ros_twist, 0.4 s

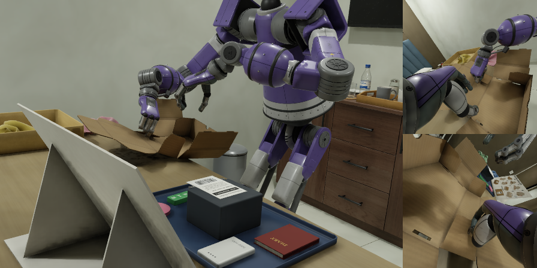R 505 -115 35, 30 -7 -95, 21 98 0, 0, tips 21 58 92, 19 50 109, 6 45 63, -10 43 56. L 418 46 166, -4 -22 -97, -72 69 -13, 40, tips 15 -20 124, 21 -75 125, 4 -76 125, -12 -75 122. Base. Camera 1156 1148 417, -56 -79 -25, -82 57 4

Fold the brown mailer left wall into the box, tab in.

right_twist: {linear: {x: 0.000, y: 0.000, z: 0.000}, angular: {x: 0.00, y: 0.00, z: 0.00}}
right_gripper: {position: 0.000}
right_thumb: {thumb_x: 0.000, thumb_y: 0.000, thumb_z: 0.000}
right_index: {index_x: 0.000, index_y: 0.000, index_z: 0.000}
right_middle: {middle_x: 0.000, middle_y: 0.000, middle_z: 0.000}
right_ring: {ring_x: 0.000, ring_y: 0.000, ring_z: 0.000}
left_twist: {linear: {x: -0.093, y: -0.145, z: -0.037}, angular: {x: -0.13, y: 0.40, z: 0.52}}
left_gripper: {position: 0.035}
left_thumb: {thumb_x: 0.000, thumb_y: -0.012, thumb_z: 0.000}
left_index: {index_x: 0.000, index_y: 0.011, index_z: -0.001}
left_middle: {middle_x: 0.000, middle_y: 0.013, middle_z: -0.001}
left_ring: {ring_x: 0.000, ring_y: 0.007, ring_z: 0.000}
cmd_vel: {linear: {x: 0.000, y: 0.000}, angular: {z: 0.000}}
